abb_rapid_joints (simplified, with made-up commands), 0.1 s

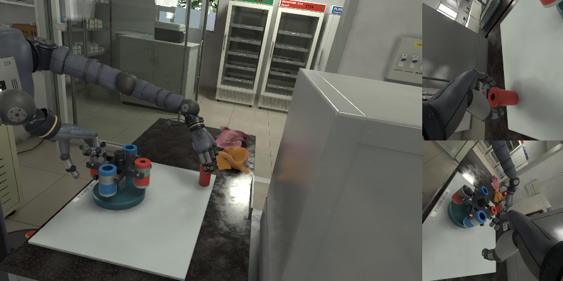R joints 59 56 -51 113 86 -60 -33, 528 -165 209, 32 6 -94, 23 96 14, 57, tips 15 11 124, 24 83 125, 6 82 125, -10 40 62, -22 39 56. L joints 73 23 -70 44 87 -46 -56, 772 185 92, 33 14 -93, -49 87 -5, 60, tips 15 -9 124, 24 -85 125, 7 -85 125, -10 -40 66, -22 -39 60. Torso joints 685. Camera 935 -724 599, -16 90 -40, 97 23 13
T_ROB_R: MoveAbsJ [58.8,56.3,-51.0,112.7,86.1,-60.0,-33.3], v10, fine, tool0;
T_ROB_R: g_MoveTo 56.9;
T_ROB_R: Set_thumb [14.9,10.5,124.4];
T_ROB_R: Set_index [23.8,82.7,125.3];
T_ROB_R: Set_middle [6.3,82.1,125.2];
T_ROB_R: Set_ring [-10.1,40.0,62.0];
T_ROB_R: Set_little [-22.0,39.1,56.1];
T_ROB_L: MoveAbsJ [72.6,22.9,-70.3,43.6,87.4,-45.5,-56.2], v10, fine, tool0;
T_ROB_L: g_MoveTo 60.4;
T_ROB_L: Set_thumb [15.0,-9.3,124.3];
T_ROB_L: Set_index [23.7,-84.8,125.4];
T_ROB_L: Set_middle [6.6,-84.6,125.4];
T_ROB_L: Set_ring [-10.0,-39.9,66.1];
T_ROB_L: Set_little [-21.7,-38.7,59.6];
Set_torso [684.7];

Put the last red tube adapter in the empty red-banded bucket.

T_ROB_R: MoveAbsJ [54.3,65.8,-46.8,115.3,86.6,-54.3,-26.9], v400, fine, tool0;
T_ROB_R: g_MoveTo 56.3;
T_ROB_R: Set_thumb [14.9,11.0,124.4];
T_ROB_R: Set_index [23.4,82.3,125.3];
T_ROB_R: Set_middle [6.3,82.0,125.3];
T_ROB_R: Set_ring [-10.1,40.2,63.7];
T_ROB_R: Set_little [-20.9,39.4,57.8];
T_ROB_L: MoveAbsJ [72.6,22.9,-70.3,43.5,87.4,-45.5,-56.3], v10, fine, tool0;
T_ROB_L: g_MoveTo 60.5;
T_ROB_L: Set_thumb [15.1,-9.0,124.3];
T_ROB_L: Set_index [23.6,-85.0,125.4];
T_ROB_L: Set_middle [6.5,-84.8,125.5];
T_ROB_L: Set_ring [-10.0,-39.8,66.1];
T_ROB_L: Set_little [-21.2,-39.3,59.3];
